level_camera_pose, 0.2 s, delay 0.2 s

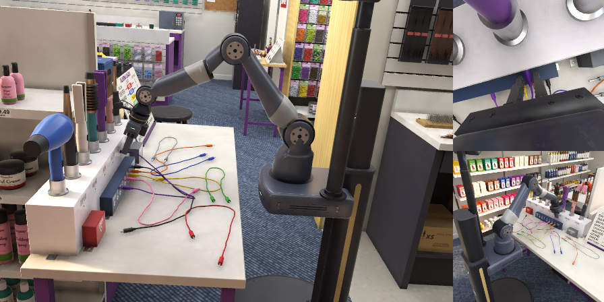R -328 544 1417, -34 94 0, -1 0 100, 22. Base. Camera 661, 2 35 94, 100 -7 0
R418636604466594500499500600022 B500500500

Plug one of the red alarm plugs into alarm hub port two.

R436632594466594492477500597022
